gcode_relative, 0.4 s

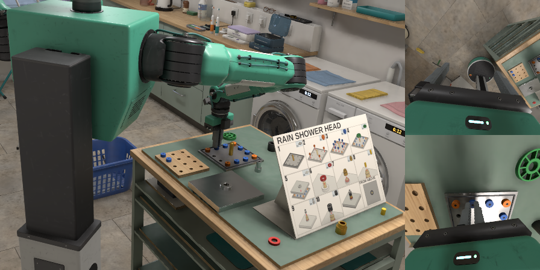R 598 -249 45, 0 0 -100, 85 -52 0, 9. L 608 294 407, 0 0 -100, 0 -100 0, 110. Base. Camera -1070 -595 837, 89 22 -41, 27 -96 7

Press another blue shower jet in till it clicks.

T1 G91 G1 X0.0 Y-0.2 Z-6.9 A-0.1 B-0.3 C0.0 S9.3
T2 G91 G1 X0.0 Y0.2 Z0.0
M100 (base) 0.0 -0.1 0.0
